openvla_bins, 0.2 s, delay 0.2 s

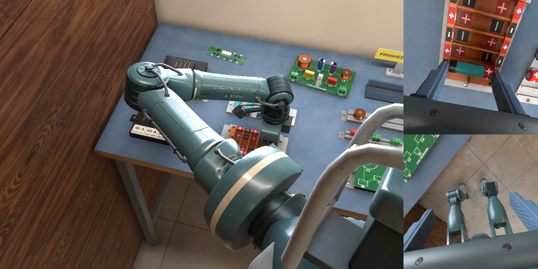R 483 151 784, 4 57 82, 65 61 -45, 110. L 182 21 1123, 4 57 82, 29 -79 53, 64. Base. Camera 1827, -4 -57 -82

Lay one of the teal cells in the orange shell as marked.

128 128 128 128 128 128 255 128 131 133 128 128 128 119 128 128 128
